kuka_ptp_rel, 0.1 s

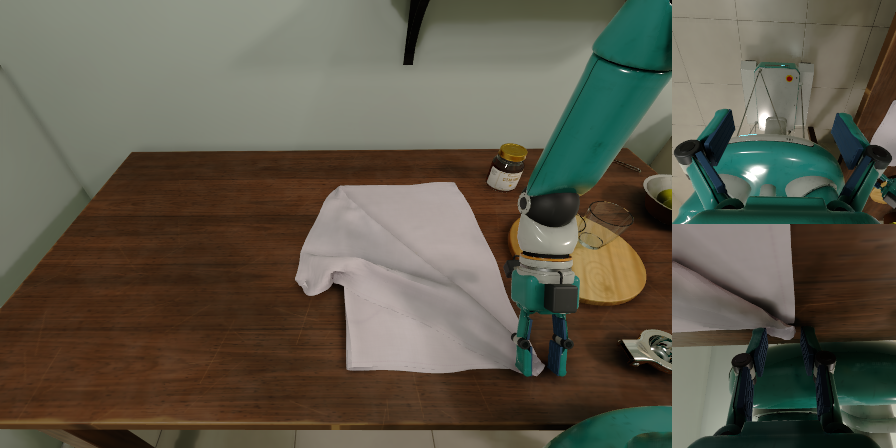R joints 89 22 136 0 40 1, 65 -346 20, 0 63 -78, -100 0 0, 35. L joints -37 36 91 -17 67 46, 437 -36 232, 0 0 -100, 0 -100 0, 96. Torso joints 503. Camera 357 -134 506, 1 -72 -69, -100 0 -1

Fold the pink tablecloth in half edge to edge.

R: PTP_REL {A1 -0.15, A2 0.01, A3 0.03, A4 0.20, A5 -0.22, A6 -0.08}
R: GRIP(27.9)
L: PTP_REL {A1 -0.06, A2 0.04, A3 -0.07, A4 0.00, A5 0.06, A6 0.05}
